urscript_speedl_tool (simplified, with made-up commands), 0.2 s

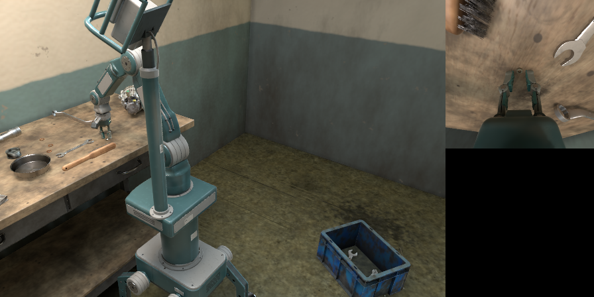R -541 830 1577, 0 100 0, -100 0 9, 20. Base. Camera 1748, 1 49 87, 100 -1 0

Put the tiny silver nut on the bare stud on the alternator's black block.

speedl(in_tool([-0.001, 0.001, 0.023, 0.00, 0.00, 0.00]), a=5)
rq_move(184)
set_base([0.000, 0.000, 0.00])
